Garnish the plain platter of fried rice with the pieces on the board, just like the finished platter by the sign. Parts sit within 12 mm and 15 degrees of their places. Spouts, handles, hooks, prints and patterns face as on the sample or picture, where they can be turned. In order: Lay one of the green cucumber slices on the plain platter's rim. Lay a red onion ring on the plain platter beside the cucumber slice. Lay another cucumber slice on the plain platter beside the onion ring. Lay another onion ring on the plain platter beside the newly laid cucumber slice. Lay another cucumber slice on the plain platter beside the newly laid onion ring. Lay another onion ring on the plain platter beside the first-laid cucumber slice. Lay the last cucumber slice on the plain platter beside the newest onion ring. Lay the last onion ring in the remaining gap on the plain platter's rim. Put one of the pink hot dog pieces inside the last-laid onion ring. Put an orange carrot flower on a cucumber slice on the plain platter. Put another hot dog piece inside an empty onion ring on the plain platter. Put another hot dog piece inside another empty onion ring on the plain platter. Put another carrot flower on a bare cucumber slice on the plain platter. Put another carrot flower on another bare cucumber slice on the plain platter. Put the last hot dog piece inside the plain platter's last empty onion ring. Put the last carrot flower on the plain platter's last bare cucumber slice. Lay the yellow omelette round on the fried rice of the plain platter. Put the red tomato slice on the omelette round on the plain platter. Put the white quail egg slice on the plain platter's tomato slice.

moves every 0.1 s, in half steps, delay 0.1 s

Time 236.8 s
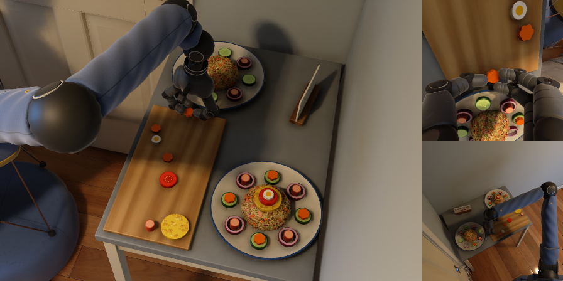C553 R494784492491599505411489545014t500479658i515520660m485513660e443669398

R549476561500482500500i500498499m500499499
R549478559500482498500
R542482552500484498500
R532488541500486498500m500499500
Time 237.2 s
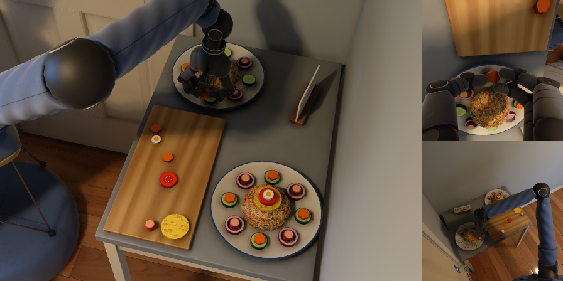C553 R504780503490599503407489534014t500480658i515520660m485513660e447663412

R516502524
R503514507502498498500
R498512498
hold
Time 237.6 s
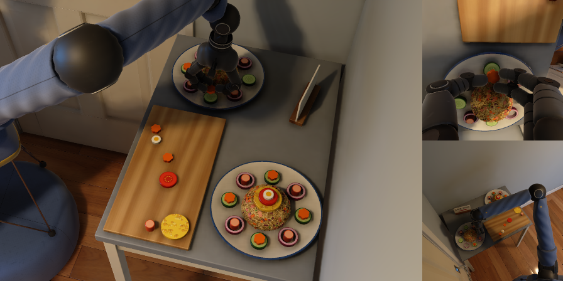C553 R508782507490599503405489530014t500480658i515520660m485513660e450662419

hold
hold
R497510504
R497522505
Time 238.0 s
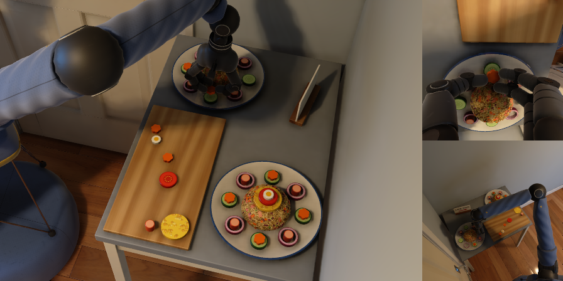C553 R508782507490599503405490529014t500480658i515520660m485513660e450663419

R499524506
R499520504
R498510502
hold
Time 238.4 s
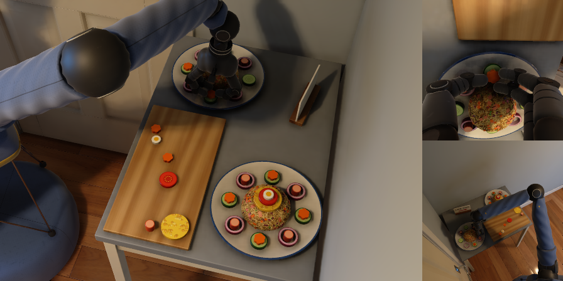C553 R508788508490599503405489530014t500480658i515520660m485513660e452665420

hold
hold
R498496500
R498494500t500501500i500499500
Rt500499500i500501500m500501500
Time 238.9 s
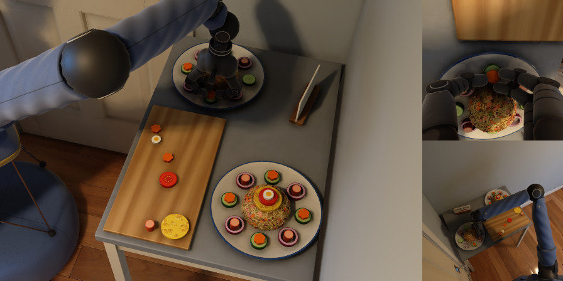C553 R508788508490599503405490530014t500480658i515520660m485512660e452665419

R498494502t500498500i500502500m500503500
R496486501t500496500i500504500m500504500
R495474497500498500500t500494500i500506500m500512500
R486466481500494500500t500496500i500503500m500510500
